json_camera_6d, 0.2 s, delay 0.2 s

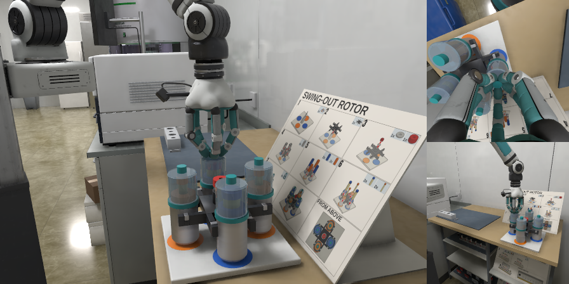R -2 16 709, 4 96 27, 86 -16 48, 16, tips 0 -15 146, 14 -4 146, 10 13 146, -10 14 147, -16 -5 147. Base. Camera 376, -3 -96 -27
{"arm": {"position": [-0.002, 0.016, 0.709], "rotation": [-0.502, -0.212, 0.838, 0.864, -0.165, 0.475], "gripper": 0.016, "thumb": [0.000, -0.015, 0.146], "index": [0.014, -0.004, 0.146], "middle": [0.010, 0.013, 0.146], "ring": [-0.010, 0.014, 0.147], "little": [-0.016, -0.005, 0.147]}, "base": [0.000, 0.000, 0.000]}

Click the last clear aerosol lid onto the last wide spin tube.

{"arm": {"position": [-0.002, -0.001, 0.706], "rotation": [-0.502, -0.213, 0.838, 0.864, -0.165, 0.475], "gripper": 0.033, "thumb": [0.000, -0.023, 0.146], "index": [0.024, -0.008, 0.146], "middle": [0.014, 0.018, 0.146], "ring": [-0.014, 0.020, 0.146], "little": [-0.023, -0.007, 0.147]}, "base": [0.000, 0.000, 0.000]}
